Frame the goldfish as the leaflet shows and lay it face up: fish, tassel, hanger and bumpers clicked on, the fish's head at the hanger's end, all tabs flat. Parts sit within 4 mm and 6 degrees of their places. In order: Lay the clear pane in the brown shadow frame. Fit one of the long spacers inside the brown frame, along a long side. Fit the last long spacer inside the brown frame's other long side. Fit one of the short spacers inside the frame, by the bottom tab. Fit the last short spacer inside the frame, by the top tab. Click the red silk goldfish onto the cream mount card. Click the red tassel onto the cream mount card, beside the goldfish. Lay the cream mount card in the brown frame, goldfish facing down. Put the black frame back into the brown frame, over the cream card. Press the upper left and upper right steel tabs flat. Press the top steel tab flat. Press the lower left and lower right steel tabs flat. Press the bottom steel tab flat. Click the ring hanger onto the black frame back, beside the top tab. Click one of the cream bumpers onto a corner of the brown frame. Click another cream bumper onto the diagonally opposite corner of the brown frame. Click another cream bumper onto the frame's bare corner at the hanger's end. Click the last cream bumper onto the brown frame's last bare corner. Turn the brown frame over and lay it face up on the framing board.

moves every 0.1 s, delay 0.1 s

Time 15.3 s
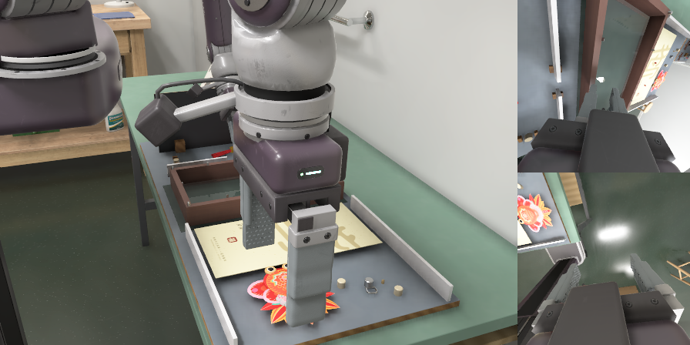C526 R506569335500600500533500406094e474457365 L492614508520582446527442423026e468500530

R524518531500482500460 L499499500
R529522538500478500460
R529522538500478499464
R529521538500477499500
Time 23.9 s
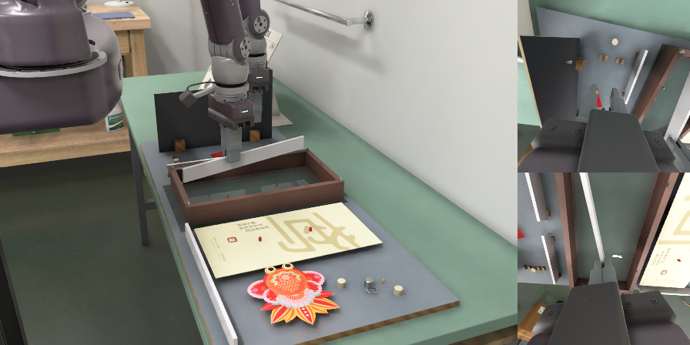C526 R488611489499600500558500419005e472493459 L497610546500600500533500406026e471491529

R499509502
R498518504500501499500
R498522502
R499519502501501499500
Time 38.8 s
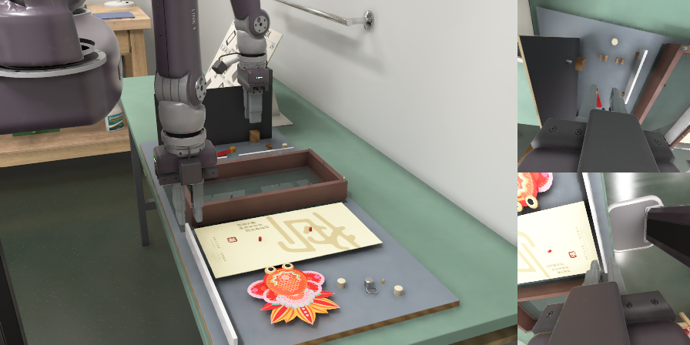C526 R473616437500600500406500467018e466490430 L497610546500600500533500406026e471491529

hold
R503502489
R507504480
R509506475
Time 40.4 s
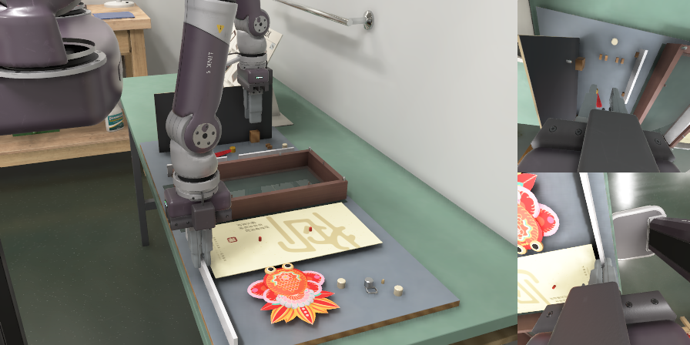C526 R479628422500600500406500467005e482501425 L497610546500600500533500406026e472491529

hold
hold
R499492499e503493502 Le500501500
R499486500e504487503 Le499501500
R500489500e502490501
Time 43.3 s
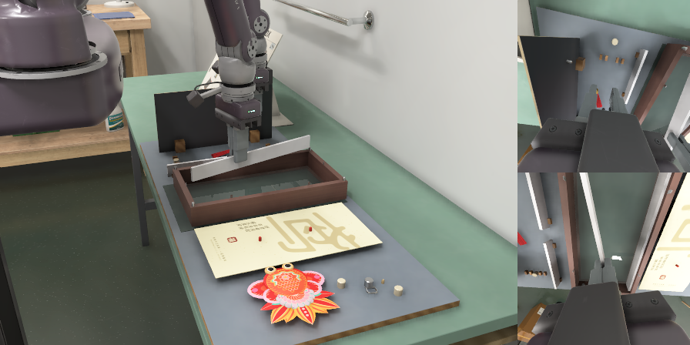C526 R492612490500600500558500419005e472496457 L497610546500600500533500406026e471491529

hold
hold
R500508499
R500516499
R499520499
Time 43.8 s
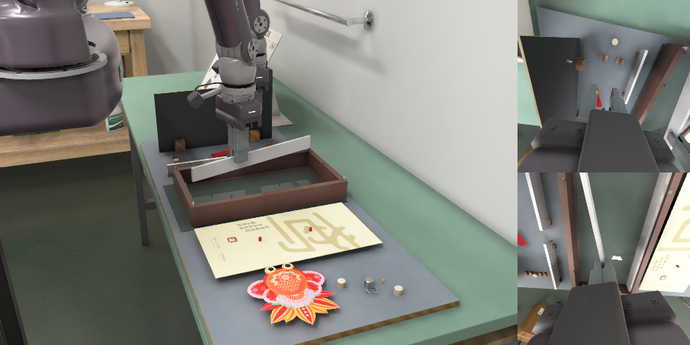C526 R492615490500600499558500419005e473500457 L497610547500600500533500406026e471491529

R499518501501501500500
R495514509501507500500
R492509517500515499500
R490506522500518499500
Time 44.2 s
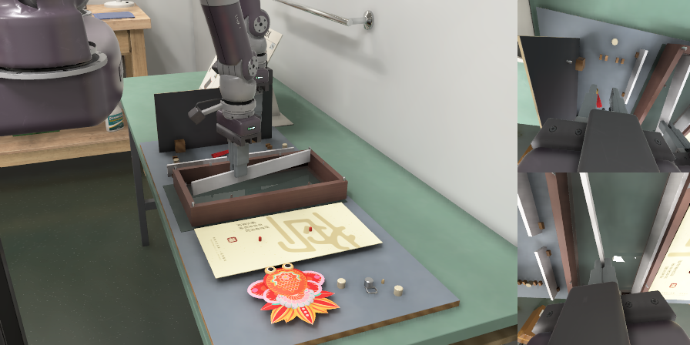C526 R491622493500600500552500414005e472507460 L497610546500600500533500406026e471491529

R490506521501517500500
R494507513501510500500
R498508504501504500514
R500505500501501500508
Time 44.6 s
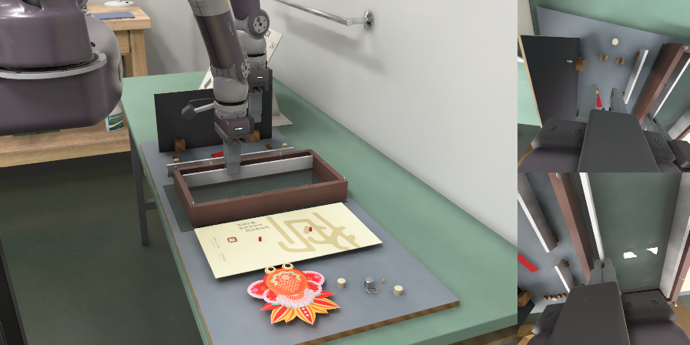C526 R488625501500600499534499406005e470512463 L497610547500600500533500406026e471491529

hold
hold
R499496499
R499484499
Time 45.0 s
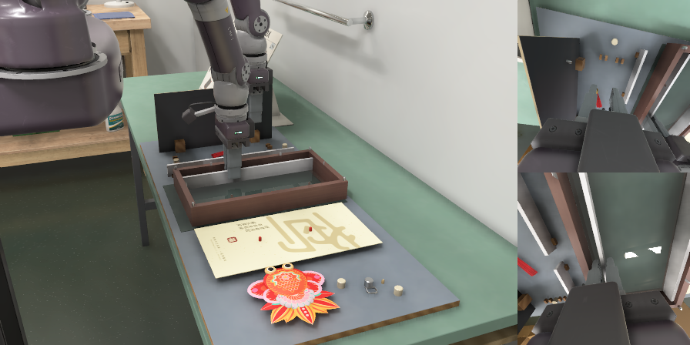C526 R488626501500600500533500406013e470512463 L497610546500600500533500406026e471491529

R500472500502500501500
R504476505509500504500
R508488510517499507540
R512496513521500508540
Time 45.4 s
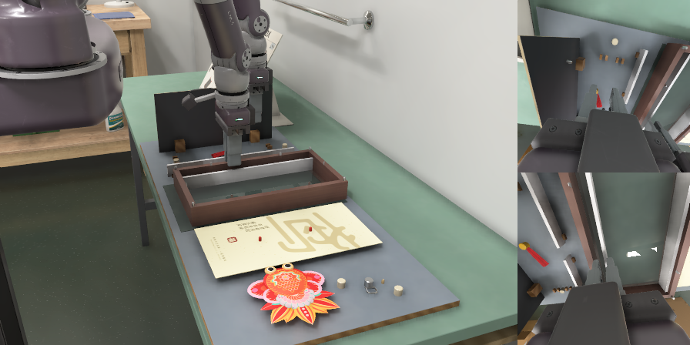C526 R488618502498600506533506406013e471505461 L497610547500600500533500406026e471491529

R513499513520501507538
R508503508513500504500
R502508502
R499517500
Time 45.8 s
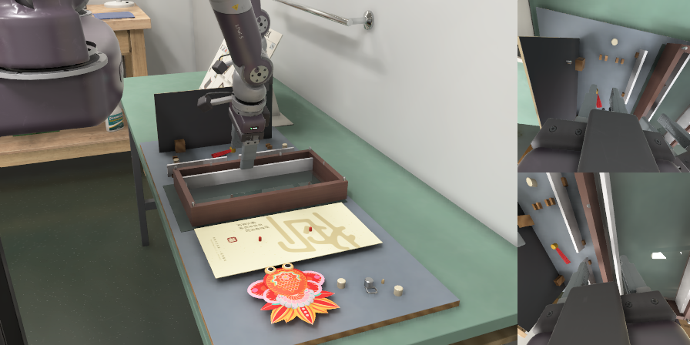C526 R493618507489594531532533411060e476508454 L497610546500600500533500406026e471491529

R498523502
R497516504
R497505507
R496500509
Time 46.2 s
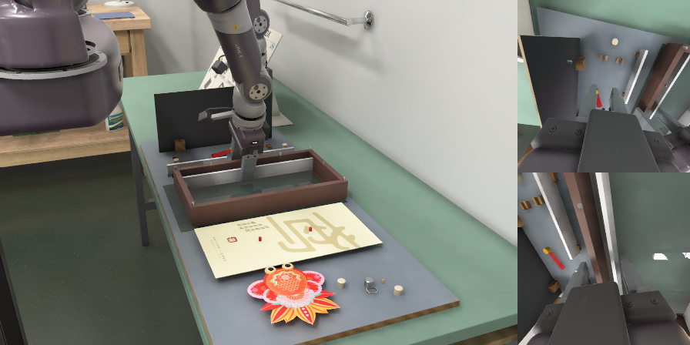C526 R492626509488594531532534411060e476516455 L497610547500600500533500406026e471491529

R496499510
R495499509
R496498508
R499496500
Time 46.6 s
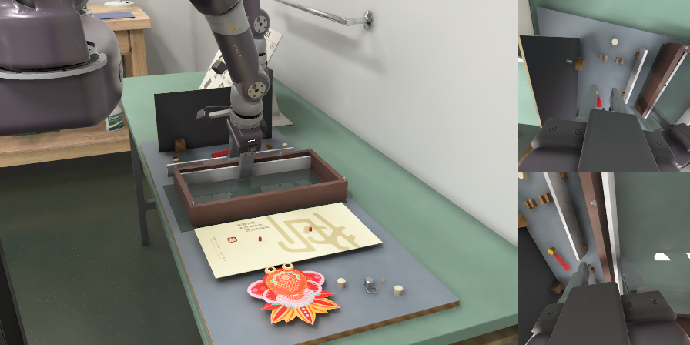C526 R491626513488594532532534411060e475517457 L497610547500600500533500406026e471491529

R502491493
R503477492
R502466493
R500474495
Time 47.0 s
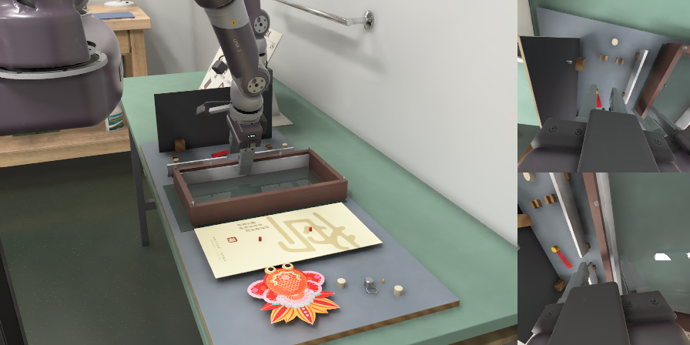C526 R492619512489594532532534412060e475509456 L497610546500600500533500406026e471491529

R499490497500500500500
R499499499
hold
R497499499499500500460 L500495499
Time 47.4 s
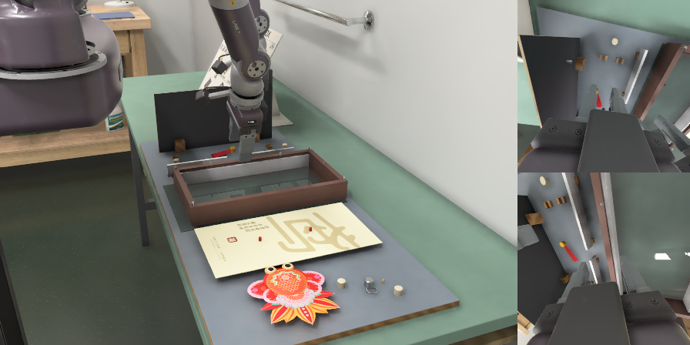C526 R491615511489594532532534412060e475506455 L497610547500600500533500406026e471491529

R481497500495500498460 L499476500
R465495501490500496470 L497455503
R457493502487500495500e470488520 L493448513
R455494502487500495500e468493519 L490452524e491480503
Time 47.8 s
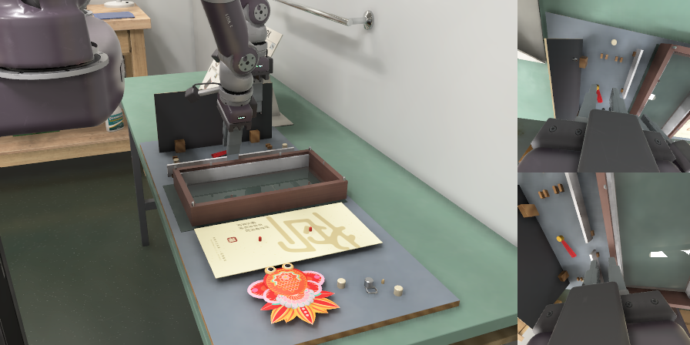C526 R484614512491596525533526409018e470503460 L497601547500600500533500406026e469483528

R456496503487501495500 L487464536e479482514
R459500502487501496500 L484475543e480492519
R469505502491500497500 L485484539e484498519
R479510500494500499500 L487491530e490503514
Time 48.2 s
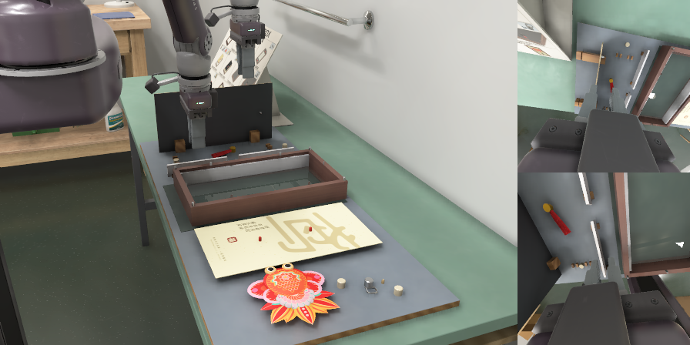C526 R466613513499600505533506406018e456501467 L492585561501600500533500406026e460473532

R489507499 L493494516e495502507
R496502498500500500500 L497497504e499502503
Le501501500
L499499499501500500500
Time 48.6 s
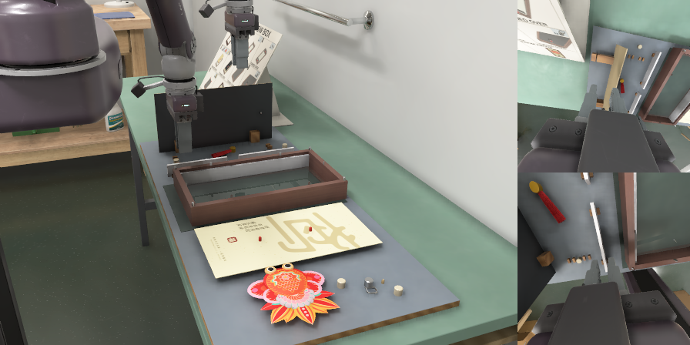C526 R460616514500600500533500406018e452505469 L488583570500600500533500406026e457474536

hold
hold
hold
hold
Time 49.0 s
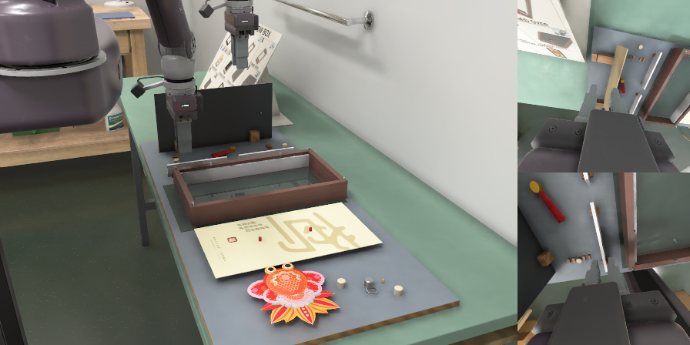C526 R460616514500600500533500406018e452505469 L488583570500600500533500406026e457474536

hold
hold
L500499498
L501499498
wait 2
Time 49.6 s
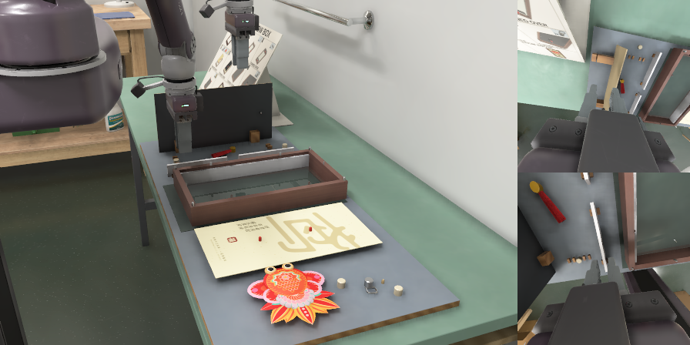C526 R460616514500600500533500406018e452505469 L489583570500600500533500406026e457474536

hold
R508509503
R516518506
R513523504
R506522501
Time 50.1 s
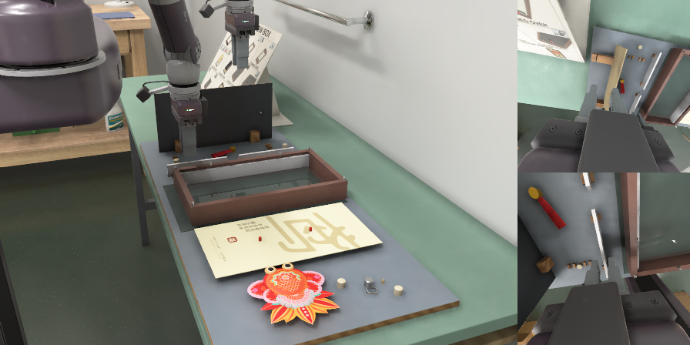C526 R463620515500600500533500406018e454510470 L489583570500600500533500406026e457474536

R501516500
R500508500
R499503499
hold
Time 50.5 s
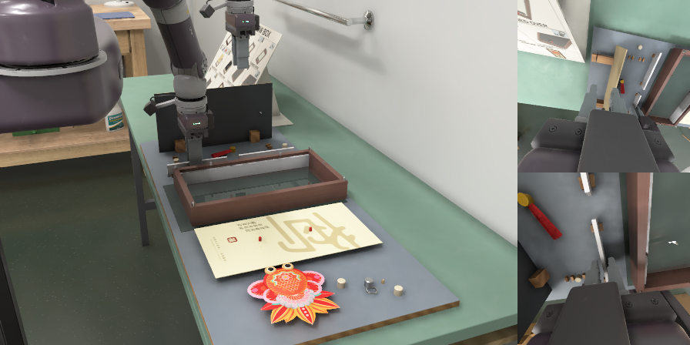C526 R465627516500600500533500406018e455518470 L489583570500600500533500406026e457474536

hold
R500499499500500500482
hold
hold
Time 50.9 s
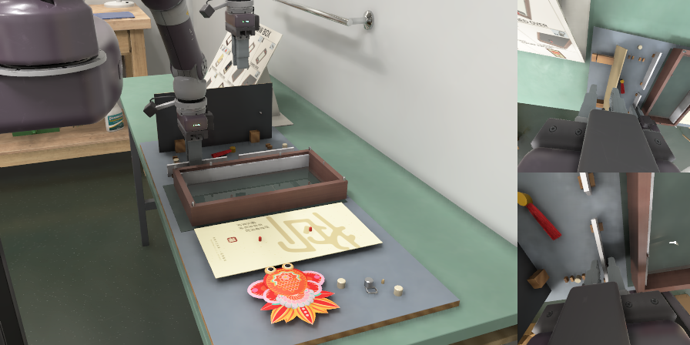C526 R465628516500600500533500406005e455518470 L489583570500600500533500406026e457474536

hold
R499497499
R499491499
R499486499
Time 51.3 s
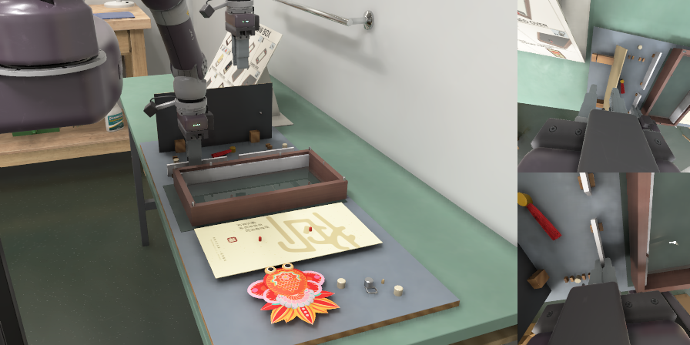C526 R465627516500600500533500406005e455517470 L489583570500600500533500406026e457474536

R500489499
R500495498
hold
hold
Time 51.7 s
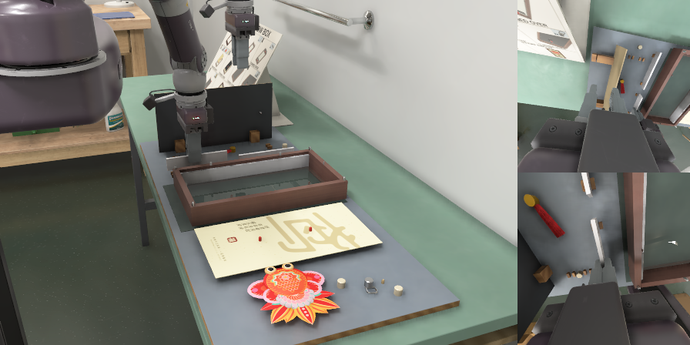C526 R465624516500600500533500406005e455514470 L489583570500600500533500406026e457474536

R501479495500498500500
R502461488500495500500
R505461479500484500500
R508472472499472500500 L499498498
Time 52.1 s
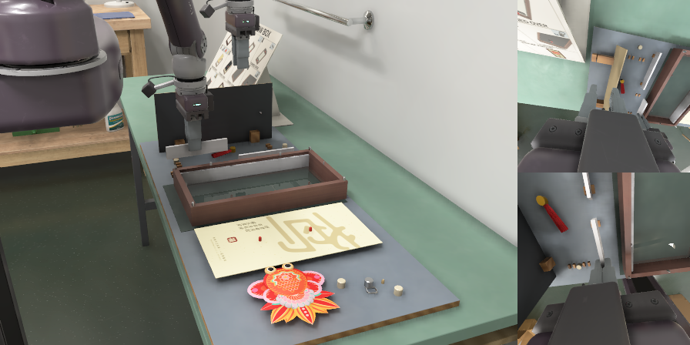C526 R466614513500600501539501408005e455505469 L489583570500600500533500406026e457474536

R510482466499466500500
R510490463499464500500
R511496461499465499500
R511499460499465499500
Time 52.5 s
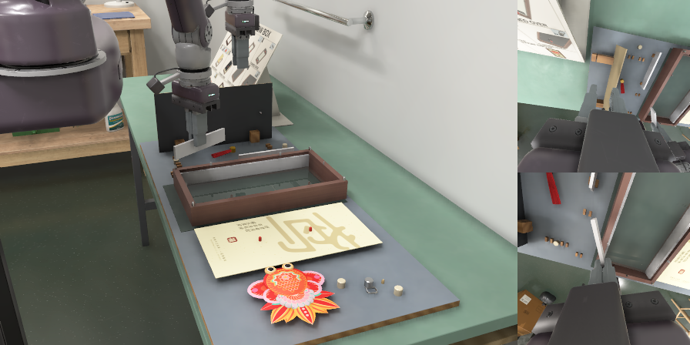C526 R470607499500600501578501438005e458492463 L489583570500600500533500406026e457474536

R511502460499464500500
R511505462499466500500
R508509470499475500500
R505512479499485499500
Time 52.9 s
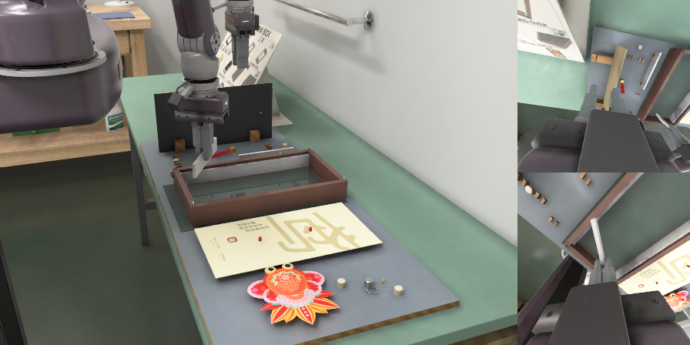C526 R475610482499600500599501486005e464488456 L489583570500600500533500406026e457474536

R502508490500493499500
R500502496
R499499498
hold
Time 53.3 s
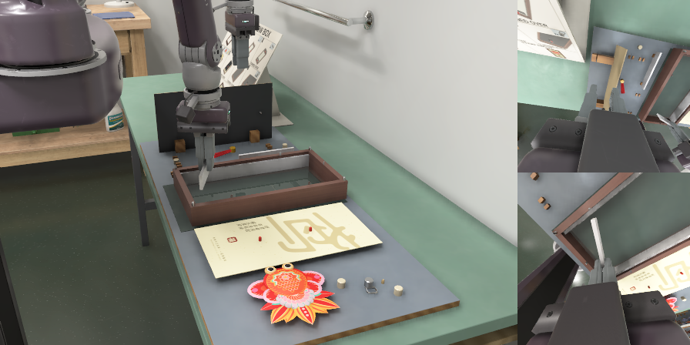C526 R476612480500600500600500493005e465489456 L489583570500600500533500406026e457474536

hold
hold
R499512500
R499523500
R499525500
